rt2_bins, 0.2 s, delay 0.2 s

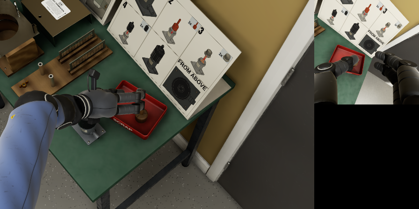R 914 146 218, 73 25 -63, 61 -64 45, 40, tips 0 -32 176, 15 30 178, -15 31 178. Base. Camera 701 -387 1376, 22 38 -90, 94 -34 8

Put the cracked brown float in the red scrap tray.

1 128 128 128 128 128 128 188 128 128 128 128 128 128 128 128 128 128 128 128
